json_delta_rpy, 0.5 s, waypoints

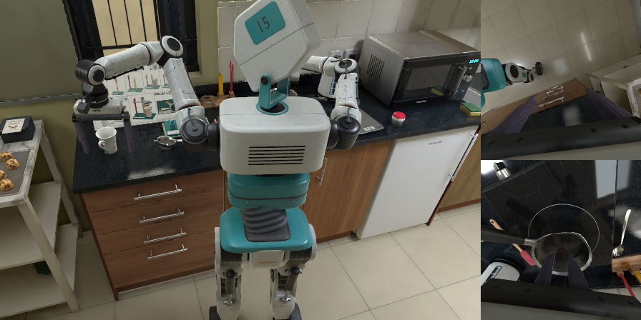R 683 -171 1030, 43 -10 -90, 22 98 -1, 29. L 55 521 1173, 0 0 -100, 0 100 0, 128. Base. Camera -882 189 1850, 78 -8 -62, -8 -100 3

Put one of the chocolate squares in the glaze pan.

{"right": {"position": {"x": 0.1, "y": 0.8, "z": -24.7}, "grip": 0.18}, "left": {"position": {"x": -0.2, "y": 0.2, "z": -0.2}}}
